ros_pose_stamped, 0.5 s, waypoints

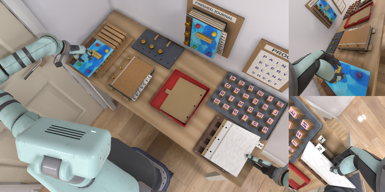R 409 -424 58, 7 98 -17, -1 -17 -99, 3, tips 13 30 105, 20 45 106, 6 45 106. L 415 422 120, -1 0 -100, -83 55 1, 21, tips 13 -23 104, 20 -56 105, 5 -56 105. Base. Camera 163 -223 1029, 24 29 -92, 54 -83 -12
right_pose: {position: {x: 0.4086, y: -0.4244, z: 0.0578}, orientation: {x: -0.763, y: 0.028, z: -0.023, w: 0.645}}
right_gripper: {position: 0.0027}
right_thumb: {thumb_x: 0.0129, thumb_y: 0.0296, thumb_z: 0.1050}
right_index: {index_x: 0.0203, index_y: 0.0450, index_z: 0.1061}
right_middle: {middle_x: 0.0057, middle_y: 0.0448, middle_z: 0.1060}
left_pose: {position: {x: 0.4147, y: 0.4224, z: 0.1200}, orientation: {x: 0.472, y: -0.881, z: -0.002, w: 0.002}}
left_gripper: {position: 0.0207}
left_thumb: {thumb_x: 0.0128, thumb_y: -0.0227, thumb_z: 0.1041}
left_index: {index_x: 0.0202, index_y: -0.0560, index_z: 0.1047}
left_middle: {middle_x: 0.0054, middle_y: -0.0559, middle_z: 0.1047}
base: {forward: 0.0000, left: 0.0000, turn_left: 0.000}

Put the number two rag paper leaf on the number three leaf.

right_pose: {position: {x: 0.4086, y: -0.4244, z: 0.0879}, orientation: {x: -0.743, y: 0.027, z: -0.024, w: 0.669}}
right_gripper: {position: 0.0000}
right_thumb: {thumb_x: 0.0198, thumb_y: 0.0729, thumb_z: 0.0752}
right_index: {index_x: 0.0138, index_y: 0.0223, index_z: 0.0935}
right_middle: {middle_x: 0.0030, middle_y: 0.0234, middle_z: 0.0906}
left_pose: {position: {x: 0.4144, y: 0.4225, z: 0.1201}, orientation: {x: 0.472, y: -0.881, z: -0.002, w: 0.003}}
left_gripper: {position: 0.0208}
left_thumb: {thumb_x: 0.0129, thumb_y: -0.0223, thumb_z: 0.1039}
left_index: {index_x: 0.0202, index_y: -0.0563, index_z: 0.1050}
left_middle: {middle_x: 0.0053, middle_y: -0.0569, middle_z: 0.1046}
